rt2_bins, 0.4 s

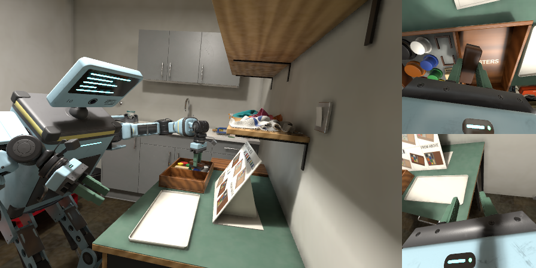R 514 -224 983, 69 46 -56, 55 -83 0, 48. L 504 454 909, -1 0 -100, -8 -100 0, 31. Base. Camera 959 -644 1259, -37 92 -15, 92 39 9

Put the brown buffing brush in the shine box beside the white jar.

0 128 128 128 128 128 128 143 123 170 125 128 128 176 254 128 128 128
